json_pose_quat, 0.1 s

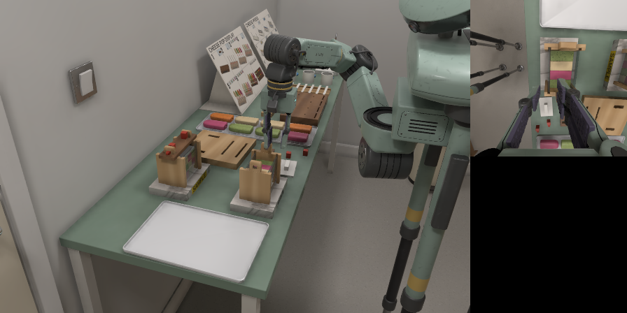R 505 -17 178, 1 1 -100, 100 1 1, 30. Base. Camera 287 972 694, 28 -83 -49, -95 -32 0
{"arm": {"position": [0.505, -0.017, 0.178], "rotation": [0.001, 0.704, 0.710, 0.007], "gripper": 0.030}, "base": [0.000, 0.000, 0.000]}

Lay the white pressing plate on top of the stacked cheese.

{"arm": {"position": [0.503, -0.063, 0.188], "rotation": [0.001, 0.697, 0.717, 0.002]}}
